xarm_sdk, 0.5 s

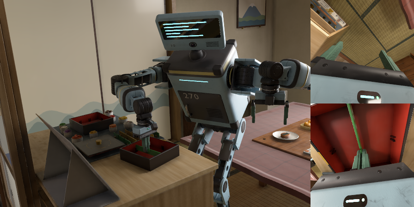R 553 -48 39, -1 0 -100, 99 -14 -1, 3. L 355 446 188, 0 0 -100, -25 97 0, 110. Base. Camera 1585 785 613, -78 -57 -26, -58 81 -6
right.set_servo_cartesian([552.7, -47.7, 38.5, -179.3, 0.3, 82.1])
right.set_gripper_position(21)
left.set_servo_cartesian([354.7, 445.8, 188.2, 179.8, 0.2, -165.7])
left.set_gripper_position(850)
base.move(0.0, 0.0, 0.0)

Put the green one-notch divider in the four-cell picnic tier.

right.set_servo_cartesian([552.6, -47.7, 27.2, -179.5, 0.2, 82.0])
right.set_gripper_position(0)
left.set_servo_cartesian([354.9, 445.6, 188.2, 179.8, 0.1, -165.7])
base.move(-0.1, -0.1, 0.0)
